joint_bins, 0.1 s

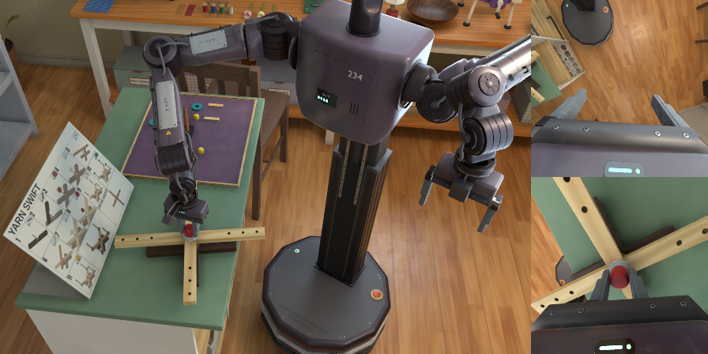R joints 80 51 -106 96 -66 -9 -63, 452 -258 911, 0 0 -100, 29 -96 0, 30. L joints 15 140 3 124 -74 51 126, 330 360 1291, 0 0 -100, 0 100 0, 110. Torso joints 852. Base. Camera 1098 418 2084, -58 -38 -72, -56 83 1

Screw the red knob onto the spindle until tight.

123 128 135 127 125 125 169 1 128 128 128 128 128 128 128 255 128 128 128 128
